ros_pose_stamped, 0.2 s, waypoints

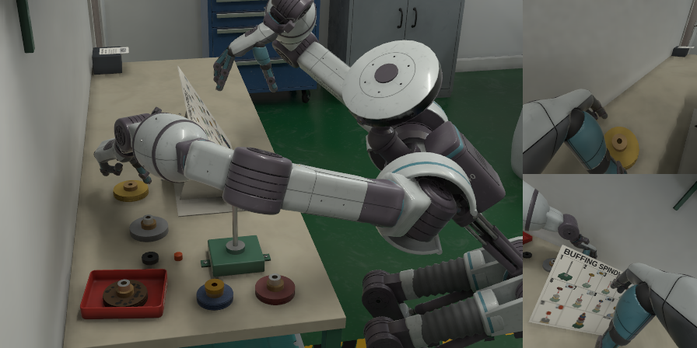R 590 -118 288, 0 0 -100, 100 0 0, 119, tips 21 -14 152, 30 130 154, 6 130 154. L 903 17 72, -12 -41 -90, -97 26 1, 71, tips 21 4 153, 21 -121 154, 8 -54 93. Camera 388 1635 961, 8 -88 -47, -100 -9 0
right_pose: {position: {x: 0.5895, y: -0.1185, z: 0.2875}, orientation: {x: 0.707, y: 0.707, z: 0.001, w: 0.001}}
right_gripper: {position: 0.1190}
right_thumb: {thumb_x: 0.0213, thumb_y: -0.0135, thumb_z: 0.1519}
right_index: {index_x: 0.0299, index_y: 0.1296, index_z: 0.1536}
right_middle: {middle_x: 0.0057, middle_y: 0.1301, middle_z: 0.1545}
left_pose: {position: {x: 0.9025, y: 0.0167, z: 0.0719}, orientation: {x: 0.594, y: -0.774, z: 0.131, w: 0.176}}
left_gripper: {position: 0.0714}
left_thumb: {thumb_x: 0.0214, thumb_y: 0.0043, thumb_z: 0.1530}
left_index: {index_x: 0.0209, index_y: -0.1207, index_z: 0.1545}
left_middle: {middle_x: 0.0084, middle_y: -0.0543, middle_z: 0.0929}

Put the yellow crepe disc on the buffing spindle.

right_pose: {position: {x: 0.5903, y: -0.1189, z: 0.2868}, orientation: {x: 0.707, y: 0.707, z: 0.001, w: 0.001}}
right_thumb: {thumb_x: 0.0213, thumb_y: -0.0134, thumb_z: 0.1520}
right_index: {index_x: 0.0300, index_y: 0.1295, index_z: 0.1536}
left_pose: {position: {x: 0.9019, y: -0.0002, z: 0.0420}, orientation: {x: 0.594, y: -0.774, z: 0.131, w: 0.175}}
left_gripper: {position: 0.0715}
left_thumb: {thumb_x: 0.0213, thumb_y: 0.0043, thumb_z: 0.1530}
left_index: {index_x: 0.0210, index_y: -0.1206, index_z: 0.1545}
left_middle: {middle_x: 0.0084, middle_y: -0.0546, middle_z: 0.0923}
